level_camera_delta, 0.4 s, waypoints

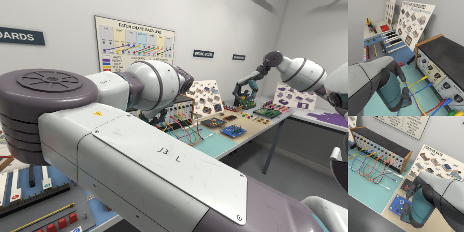R 422 215 871, 2 96 -27, -70 21 68, 8, tips 24 38 133, 26 78 135, 9 54 93. L -74 314 663, 2 91 41, 83 -24 51, 9, tips 24 -38 133, 26 -79 135, 9 -54 92. Base. Camera 450, 3 36 93, 100 -7 0

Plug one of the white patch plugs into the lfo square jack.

R499501500500500500499t500500500i500500500m500499499 L576502536497552507499t501500500i500500500m500500500 B500500500
